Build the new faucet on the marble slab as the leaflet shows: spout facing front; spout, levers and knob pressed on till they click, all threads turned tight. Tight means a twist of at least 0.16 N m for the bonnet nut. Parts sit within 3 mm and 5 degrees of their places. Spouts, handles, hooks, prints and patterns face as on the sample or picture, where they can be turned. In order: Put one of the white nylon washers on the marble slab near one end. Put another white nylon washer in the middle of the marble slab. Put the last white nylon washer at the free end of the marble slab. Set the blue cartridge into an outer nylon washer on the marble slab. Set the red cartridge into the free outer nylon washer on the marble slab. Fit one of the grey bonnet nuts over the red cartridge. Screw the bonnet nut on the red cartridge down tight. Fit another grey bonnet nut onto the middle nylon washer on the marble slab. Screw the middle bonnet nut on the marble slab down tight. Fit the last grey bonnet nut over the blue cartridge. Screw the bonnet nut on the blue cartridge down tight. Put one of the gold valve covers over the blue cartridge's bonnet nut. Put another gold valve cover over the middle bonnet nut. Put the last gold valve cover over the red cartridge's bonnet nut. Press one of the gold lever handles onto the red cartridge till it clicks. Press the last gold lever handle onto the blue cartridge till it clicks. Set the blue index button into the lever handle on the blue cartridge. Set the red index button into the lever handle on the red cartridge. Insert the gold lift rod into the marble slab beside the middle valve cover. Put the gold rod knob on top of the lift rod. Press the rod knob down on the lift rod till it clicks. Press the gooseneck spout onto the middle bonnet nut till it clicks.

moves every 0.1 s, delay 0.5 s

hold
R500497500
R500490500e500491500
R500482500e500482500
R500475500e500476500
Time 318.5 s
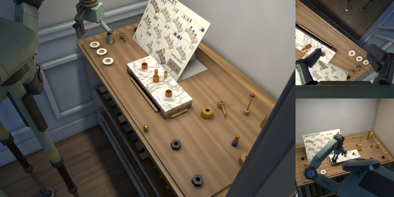C547 R443644464500600500408500540120e371619505

R500475500e501476499
R500476500e500477499
R500483500e500480501
R500491500e499487502
hold
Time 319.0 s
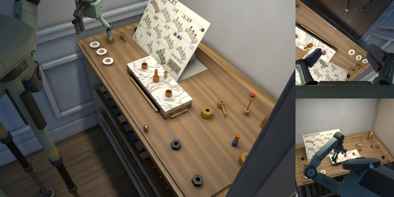C547 R443638464500600500408500540120e371615505

hold
hold
hold
R499502504500497500500
R497506509500494500460
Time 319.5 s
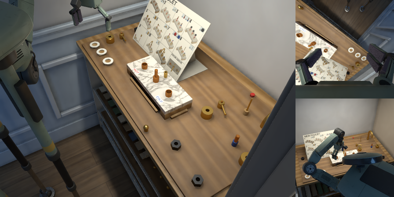C547 R443630464500600500408500540120e371605505

R494514519500490500460
R492520527500486500460
R490526536500481500460
R489529541500478500465
R488532544500477500500
R487532545500477500500
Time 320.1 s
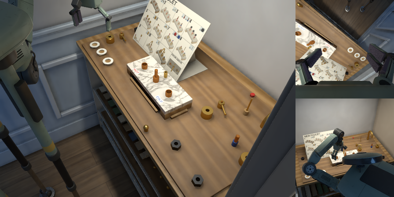C547 R443631465500600500407500536119e370605506

R487532545501477500500e472513498
R488531544501477500500e475510496
R488532544501477500500
R487532545500477500500
R487531543500477500500
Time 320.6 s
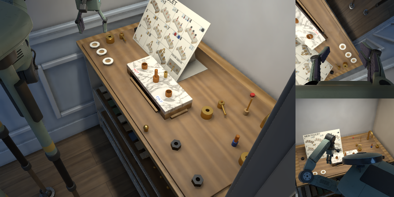C547 R438644483500600499400500504080e356613508

R488532544501477500500
R488532544501477500500
R488532544501477500500
R488535542501476500500
R489537538501477500500
